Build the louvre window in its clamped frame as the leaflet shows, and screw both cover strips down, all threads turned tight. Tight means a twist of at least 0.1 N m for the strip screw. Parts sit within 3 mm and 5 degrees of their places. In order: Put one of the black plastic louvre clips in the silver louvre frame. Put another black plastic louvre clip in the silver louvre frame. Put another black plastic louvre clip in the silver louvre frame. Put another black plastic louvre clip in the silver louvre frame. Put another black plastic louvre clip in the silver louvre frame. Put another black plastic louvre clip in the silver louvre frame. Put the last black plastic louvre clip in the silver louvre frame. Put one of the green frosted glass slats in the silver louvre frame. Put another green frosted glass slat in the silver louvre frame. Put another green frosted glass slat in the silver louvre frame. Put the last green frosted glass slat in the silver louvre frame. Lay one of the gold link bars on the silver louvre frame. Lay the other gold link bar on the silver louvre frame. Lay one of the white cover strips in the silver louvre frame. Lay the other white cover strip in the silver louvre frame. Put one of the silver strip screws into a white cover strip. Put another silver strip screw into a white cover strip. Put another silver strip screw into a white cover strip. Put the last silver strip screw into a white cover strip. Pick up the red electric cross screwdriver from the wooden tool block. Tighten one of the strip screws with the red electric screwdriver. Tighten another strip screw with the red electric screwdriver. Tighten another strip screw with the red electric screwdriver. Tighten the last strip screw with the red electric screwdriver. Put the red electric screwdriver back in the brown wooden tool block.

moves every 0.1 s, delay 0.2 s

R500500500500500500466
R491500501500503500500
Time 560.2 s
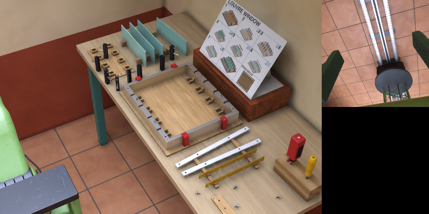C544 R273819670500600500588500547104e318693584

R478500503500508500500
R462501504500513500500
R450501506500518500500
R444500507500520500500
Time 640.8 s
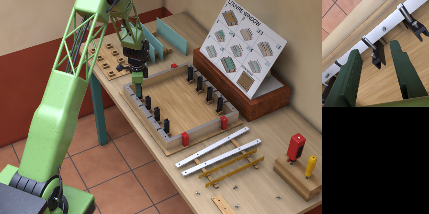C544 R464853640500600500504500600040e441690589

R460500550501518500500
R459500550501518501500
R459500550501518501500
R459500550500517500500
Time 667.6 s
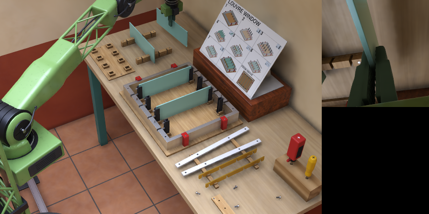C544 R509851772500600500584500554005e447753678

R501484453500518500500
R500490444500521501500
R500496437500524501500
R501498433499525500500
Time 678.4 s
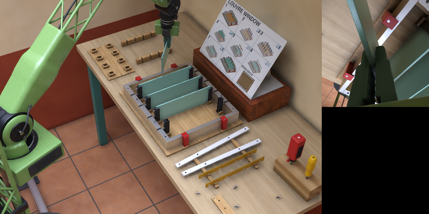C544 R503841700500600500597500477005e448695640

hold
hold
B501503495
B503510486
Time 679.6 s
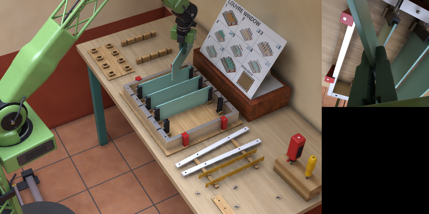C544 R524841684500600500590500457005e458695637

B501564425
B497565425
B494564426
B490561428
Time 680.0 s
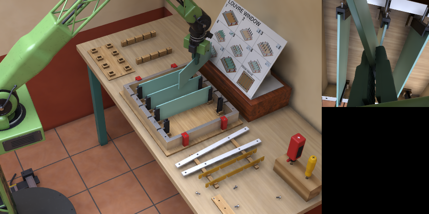C544 R535841665500600500580501440005e460695633

B488556432
B486551437
B485545443
B486538450
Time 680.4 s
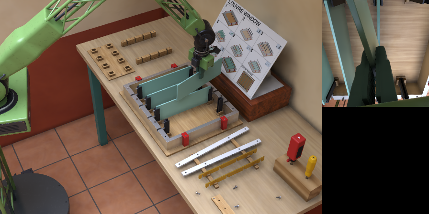C544 R536841637500600500563500422005e456695623

B486531459
B488523468
B492516477
B496509488
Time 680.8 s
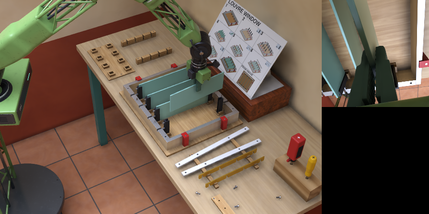C544 R531841619500600500551500414005e450695616

hold
hold
hold
hold
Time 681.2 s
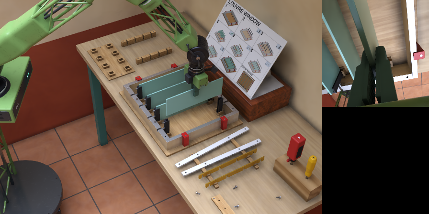C544 R529841615500600500548500412005e449695616

hold
R500506498
R500513496500501500500
R500510497
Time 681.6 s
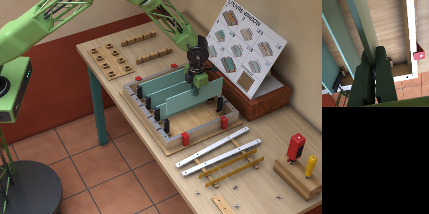C544 R529841615500600500548500413005e449695616

R500502499
hold
hold
hold
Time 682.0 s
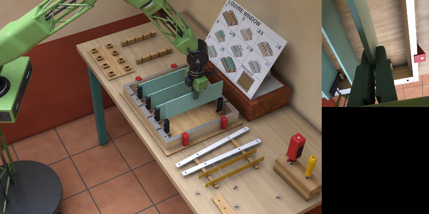C544 R530845614500600500548500412005e450697615

hold
R499503499
R499507499499500500500
R499509499
R500507500
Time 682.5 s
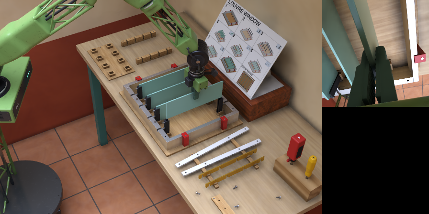C544 R529846613500600500548500412005e451698615

R500503500
hold
hold
hold
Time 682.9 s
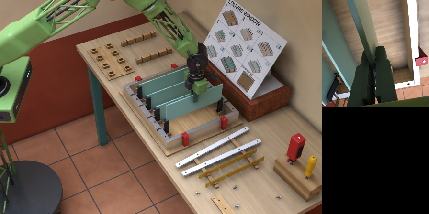C544 R529849613500600499548499412005e452699615

R500513500
R500527500
R500536500
R499534500
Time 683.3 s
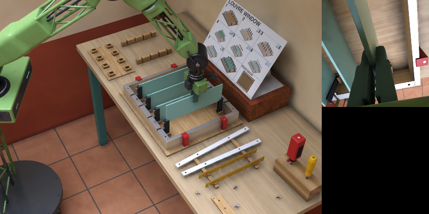C544 R529853613500600499548499412005e455703615

R500526500
R500518500
R499508500
hold
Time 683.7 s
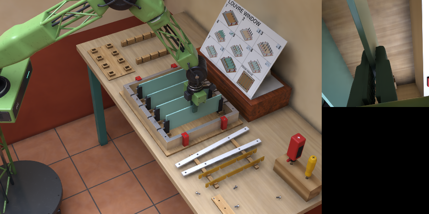C544 R529867613500600499548499412005e460711615

R500499500500500500500
hold
R500500500500500500516
hold
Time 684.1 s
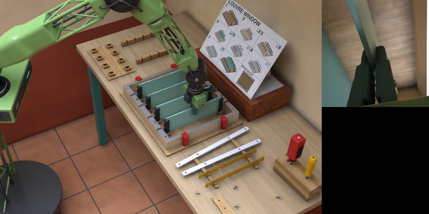C544 R529868614500600500548499412005e460712615

hold
hold
R500497500
R500484500
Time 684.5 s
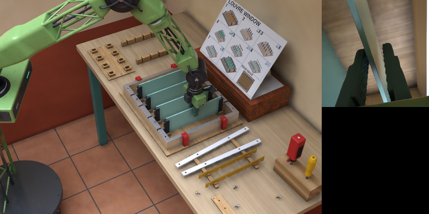C544 R529868614500600500548499412022e460712615

R501469497500500500514
R508463485
R516467470
R525482454
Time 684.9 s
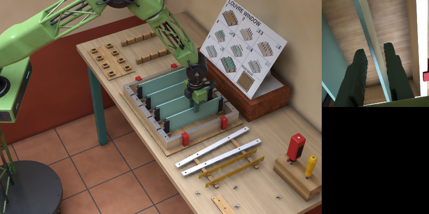C544 R531857611501600499548499412035e456705613

R530493444
R532500440
R532501440
R532500440
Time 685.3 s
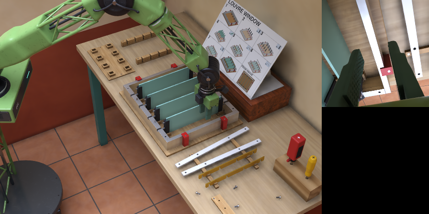C544 R543852588500600500548500412036e458710599

R532503440
R531508444
R527516450
R518531467500500500500
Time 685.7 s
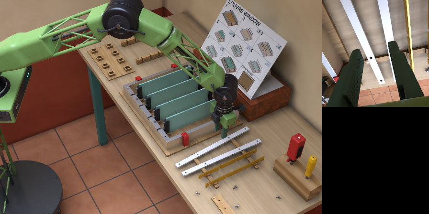C544 R556853562500600500548500412036e463725583

R509542483
R504541495
R501532499
R500517500
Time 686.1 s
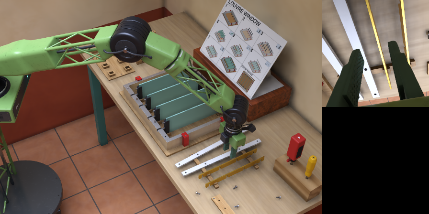C544 R561868552499600500548501412036e469741576

R500506500
hold
hold
hold
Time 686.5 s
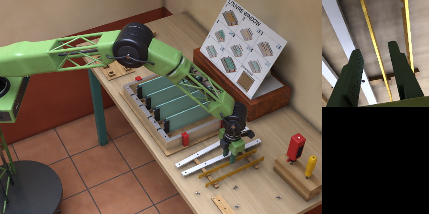C544 R561873552500600500548500412036e470744576

hold
R500511500500500500484
R501523500
R501528500
R500523500500500499478
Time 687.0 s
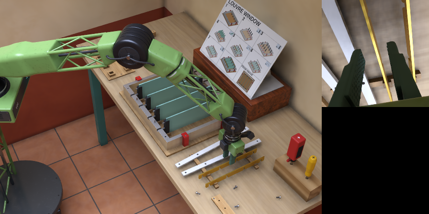C544 R562878552500600500548500412022e471747576

R499512500
R500505500500500500500
hold
R500499500
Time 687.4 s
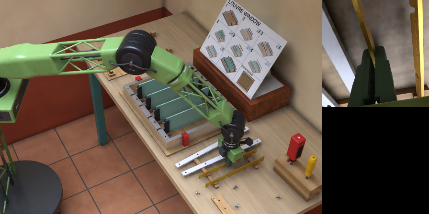C544 R562884552500600500548500412004e472751575

R500490500
R500481500
R500485500
R500495500
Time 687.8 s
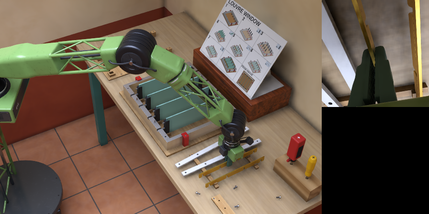C544 R562880552500600500548500412003e471748576

hold
hold
hold
hold
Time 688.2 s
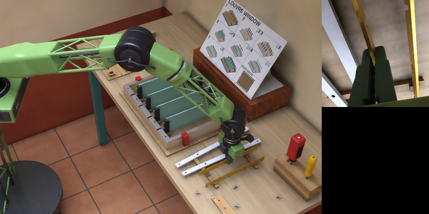C544 R562878552500600500548500412003e471747576

hold
R501500501
hold
hold
hold
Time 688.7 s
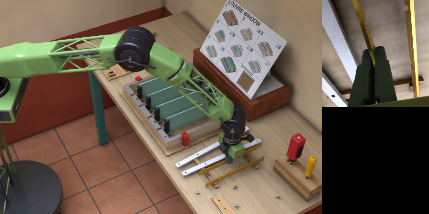C544 R562879552500600500548500412003e471748576

R500484500
R499467501
R498451506500497500500
R498449516500493500500
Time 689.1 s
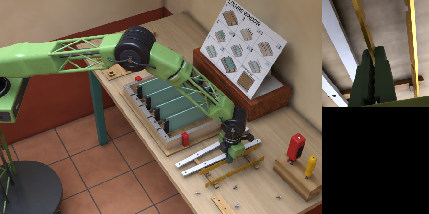C544 R562874552500600500548500412003e469743576

R496461536500485500500
R493479555500477500500
R492493565500473501500
R491497567500473501500
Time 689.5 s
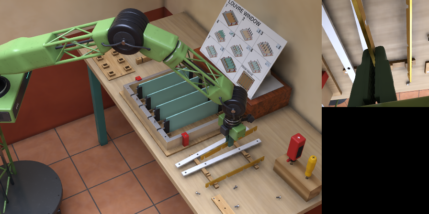C544 R560856564501600500562499422003e465728586

R491499567500473500500
R491501567500472500500
R491499567500472500500
R491499566500472501500
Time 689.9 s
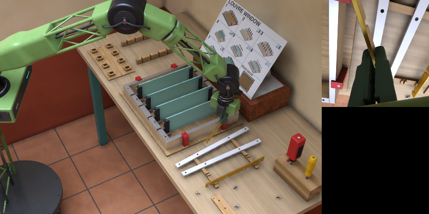C544 R557855593501600500589499454003e465721605

R491500566501472501500
R492500567501472500500
R491499567500473500500
R491500567500473500500
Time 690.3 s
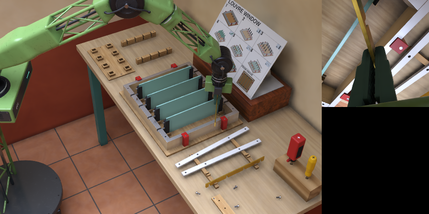C544 R553855622500600500600500496003e463718623

R492501564501473500500
R492501558501476500500
R494509541500483500500
R497516523500491500500
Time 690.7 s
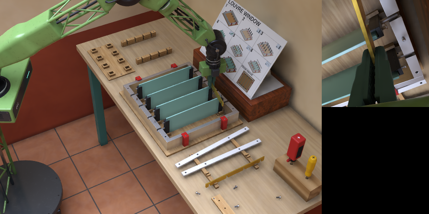C544 R549855651500600500593500536003e462717640

R500513509501496500500
hold
hold
hold
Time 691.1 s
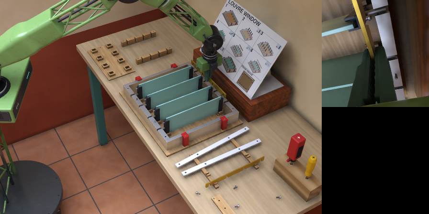C544 R548860660500600500588500548003e462720644

R500505499
R500510499
R500512499
R500511500
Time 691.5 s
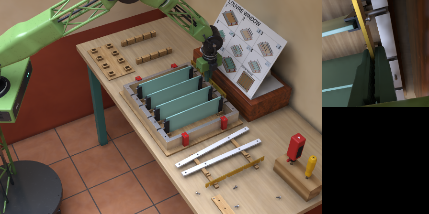C544 R548861660500600501588500548003e463722644

R500510500
R501511500
R500507500
hold
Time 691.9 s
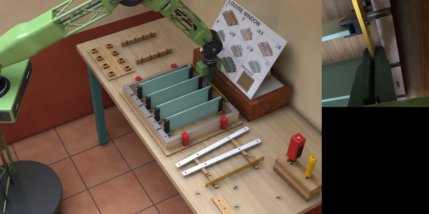C544 R548866660500600501588500548003e465725645

hold
hold
R500501500500500500510
hold
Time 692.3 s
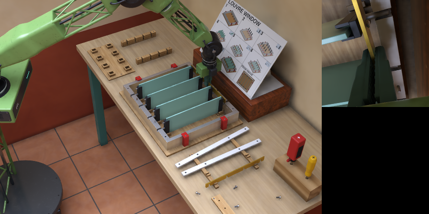C544 R548867660500600501588500548003e465725645

hold
hold
R500492500
R500477500
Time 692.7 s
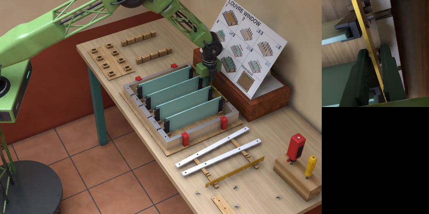C544 R548867660500600501588500548016e465725645

R501466491500503500520
R504464477500509500500
R507475460500515500500
R510488446500520500500
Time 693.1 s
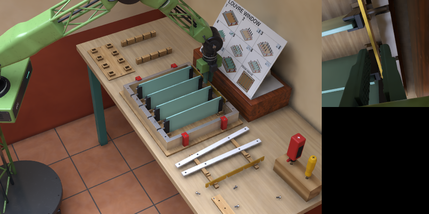C544 R549857657500600500589499545023e461717641

R511498438500523501500
R511501436500525501500
R510500437500525500500
R511499437499524500500
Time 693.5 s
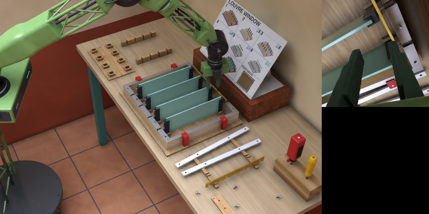C544 R553852633500600501599500515036e463717625

R511500437499524500500
R511501437500524500500
R511500436500524500500
R511501436500524500500
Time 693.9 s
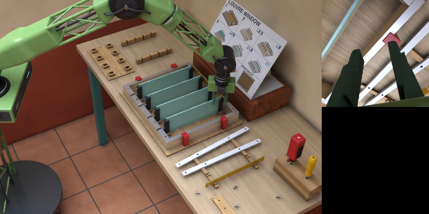C544 R557852605500600500597500477036e465721607

R511501437499524500500
R510500437499523500500
R510500437500523499500
R511500436500524499500
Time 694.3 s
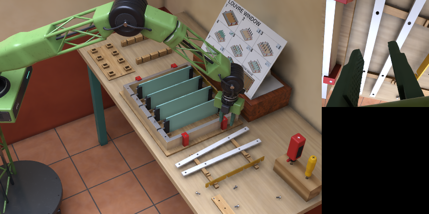C544 R562852577499600500583500444036e466728590

R510505440500523500500
R510516447499521500500
R507526460499516500500
R504537477500508500500
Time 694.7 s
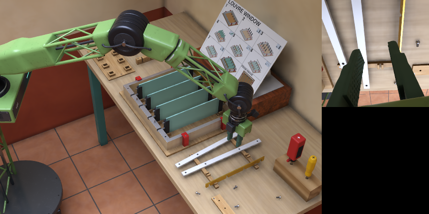C544 R566854550500600501558501418036e468739575

R502540491500503500500
R501535498
R500522500
hold
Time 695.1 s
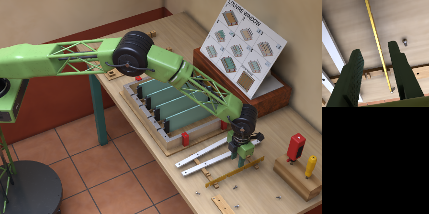C544 R568869541499600501548501412036e471752570

hold
R499499500
hold
R500506500500500500484
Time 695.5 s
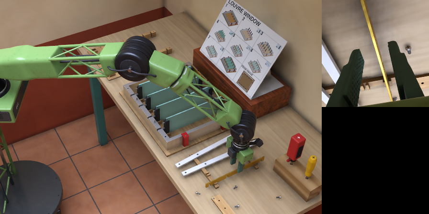C544 R568873541500600500548500412036e471753570

R500516499
R501525499
R500526500
R500518500500500499480
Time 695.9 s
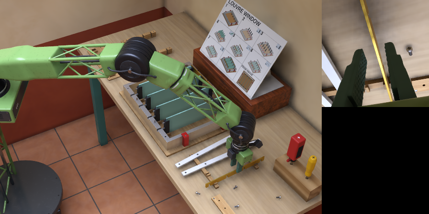C544 R568878541499600500548500412020e472758569

R500508500
hold
hold
hold
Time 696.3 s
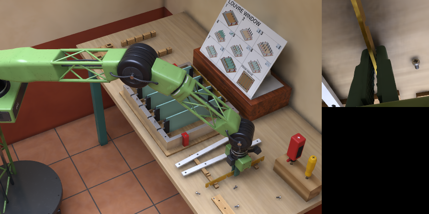C544 R568884541500600500548500412004e473761569

hold
R500495500
R500485500
R500481500
R500489500
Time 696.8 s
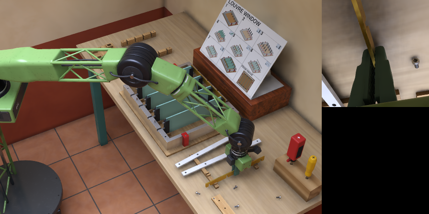C544 R568881541500600500548500412003e472758569

hold
hold
R500499500
hold
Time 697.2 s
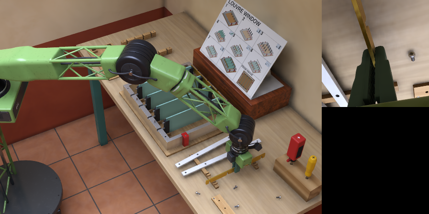C544 R568879541500600500548500412003e472757569

R500497500
R500484500
R499469501
R495454504500502500500
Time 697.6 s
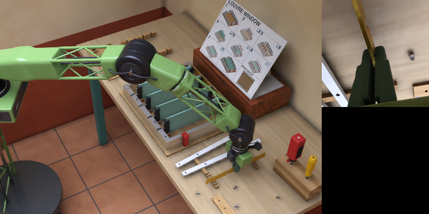C544 R568876541500600500548500412003e472755570

R490448509500506500500
R475460523500513501500
R461478536500519501500
R454491544500523501500
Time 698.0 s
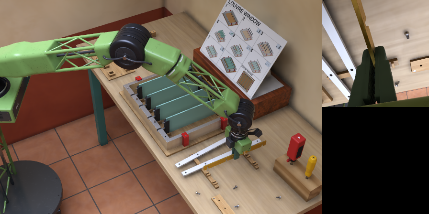C544 R562857546501600500538500408003e466735573

R452496545500525501500
R452500545500525501500
R451500546501524501500
R451500545501525500500
